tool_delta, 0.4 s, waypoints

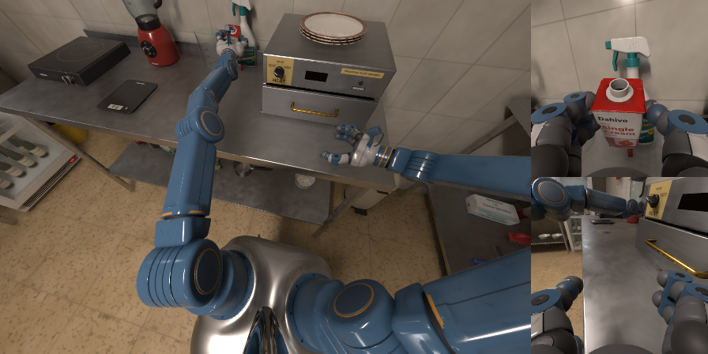R 212 407 369, -81 21 55, 56 0 83, 85, tips 0 -55 116, 15 53 117, -15 53 117. L -136 329 877, 5 -10 99, 100 3 -4, 47, tips 0 36 116, 16 -35 117, -15 -32 117. Camera 495, 0 85 52, 100 0 0

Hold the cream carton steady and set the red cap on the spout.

R500500500500500500501t500499500i500500500m500500500 L501500500500500500485t500491498i499510497m501504499
